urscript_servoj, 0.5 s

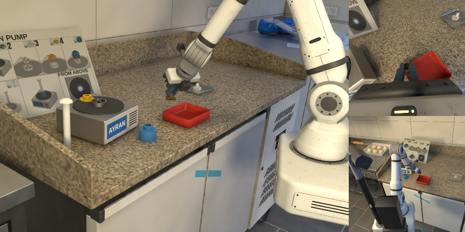R joints 11 22 128 -103 23 -48, 555 -181 112, 46 -47 -76, -72 -69 0, 13. Torso joints 464. Camera 226 1089 535, 22 -90 -36, -96 -27 7
servoj([0.1898, 0.3776, 2.2395, -1.7948, 0.3977, -0.8372])
rq_move(226)
set_torso([0.464])

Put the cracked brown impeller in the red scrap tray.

servoj([0.2906, 0.4024, 2.3304, -2.0556, 0.4324, -0.5697])
rq_move(255)
